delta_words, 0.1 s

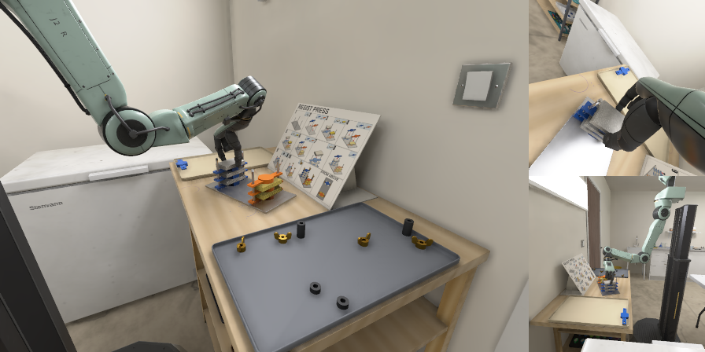R -126 274 843, 7 99 8, -74 0 68, 37, tips 20 18 149, 20 94 150, 8 54 76, -13 52 67. Base. Camera 373, -1 37 93, 100 2 0

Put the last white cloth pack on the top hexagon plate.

R up 2 tipaway 0 open 10t500492500i500508500m500499506r500498505 B500500500
